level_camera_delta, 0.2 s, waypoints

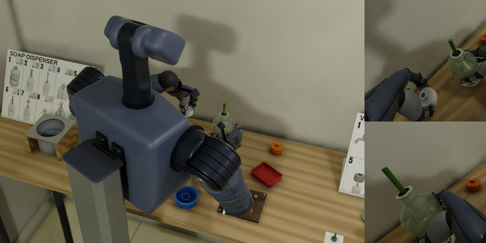R 151 1257 1452, -43 42 80, 88 0 47, 88, tips 15 -3 124, 21 103 125, 4 96 126, -12 98 122, -27 93 108. L 12 1161 1464, 0 100 0, -53 0 -85, 36, tips 15 -20 124, 24 -71 125, 7 -72 125, -10 -43 56, -22 -42 51. Base. Camera 2201, 0 64 77, 100 1 0

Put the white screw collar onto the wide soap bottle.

R500500500500500500485t502533500i500486503m500489500r500496500l499502499 L547473486500500500485t502472492i498514497m500515495r500500500l501501500 B500500500
